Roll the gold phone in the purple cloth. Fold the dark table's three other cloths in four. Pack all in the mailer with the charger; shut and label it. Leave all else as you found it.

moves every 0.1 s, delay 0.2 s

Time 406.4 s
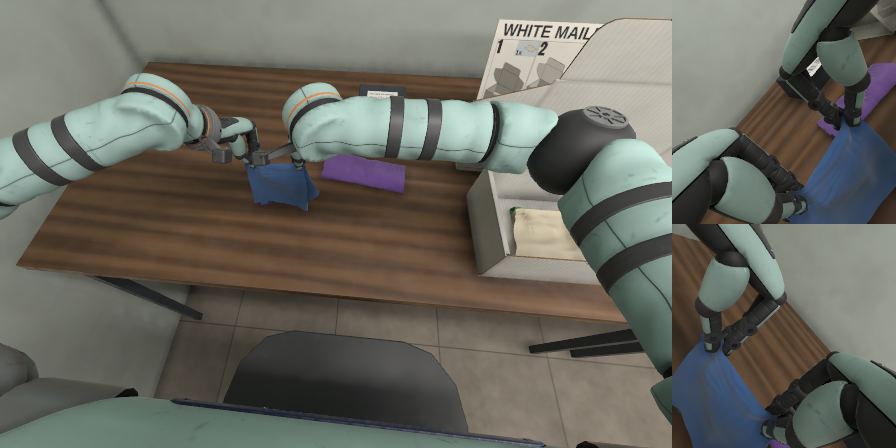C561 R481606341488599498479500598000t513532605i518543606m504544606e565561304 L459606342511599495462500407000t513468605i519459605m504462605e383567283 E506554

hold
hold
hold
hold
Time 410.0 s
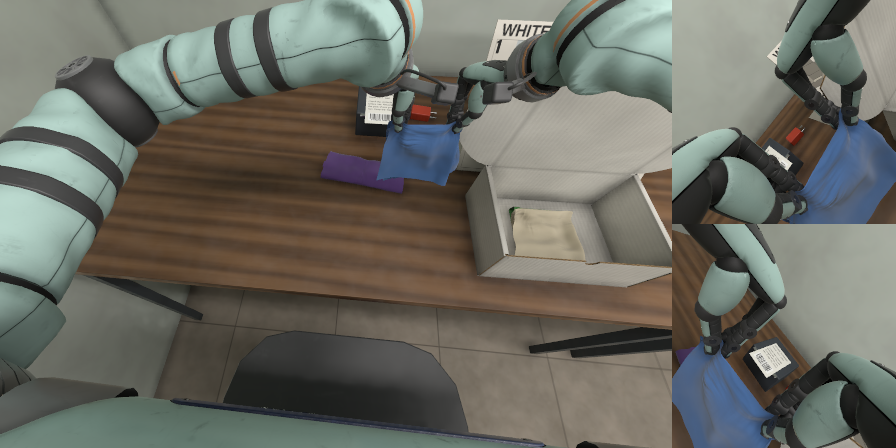C561 R545579337488599498479500598000t513532605i518542606m504544606e619542277 L524580338510599495462500407000t513468605i518459605m504462605e437554316 E506554

hold
B499494500
B496484500
B493473500
B491463500
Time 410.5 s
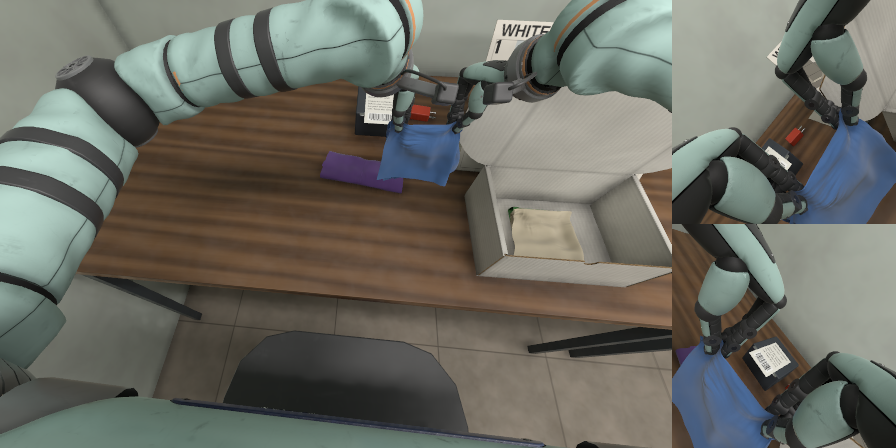C562 R545579336489599497479500598000t513532605i518542606m504544606e621542276 L524580338511599495462500407000t513468605i518459605m504462605e439554315 E506554

B488454500
B486447500
B485442500
B485439500
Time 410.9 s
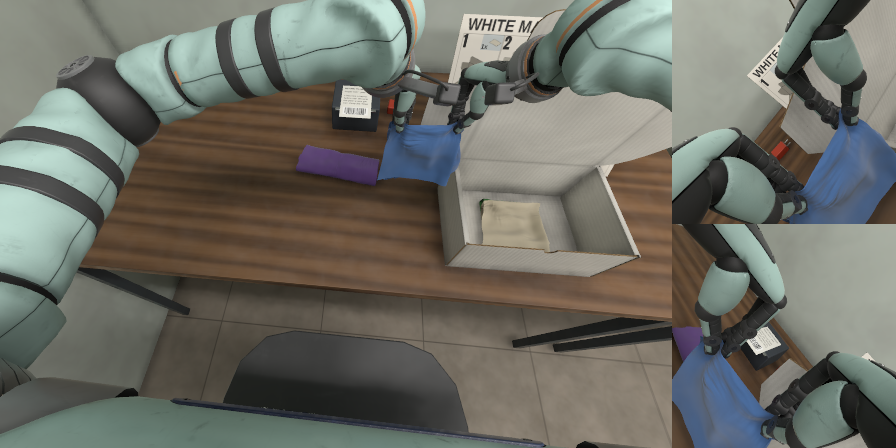C561 R545579336489599498479500598000t513532605i518542606m504544606e619542276 L524580338511599495462500407000t513468605i518459605m504462605e438554316 E506554

B485437500
B485438500
B485442499
B486447499
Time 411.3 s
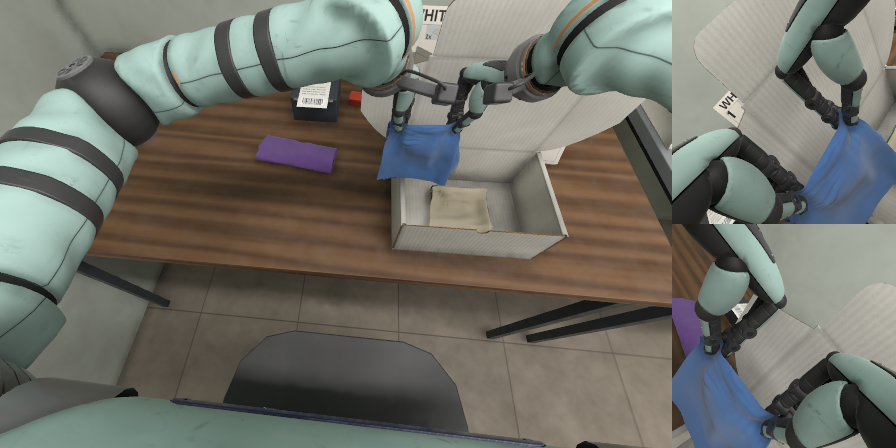C561 R545579337488599498479500598000t513532605i518542606m504544606e618542276 L524580338510599495462500407000t513468605i518459605m504462605e437554316 E506554

B488454500
B491463500
B493472500
B496483500
